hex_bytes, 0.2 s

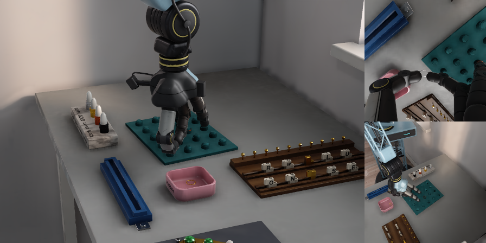R -12 562 1174, 2 100 3, 30 -3 95, 10, tips 0 -20 158, 30 118 163, 0 13 160, -30 118 162. Base. Camera 1390, 0 40 92, 100 0 0

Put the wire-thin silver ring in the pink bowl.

6E666D7D480481D77CF55800800800800800800800800800800800800800800800
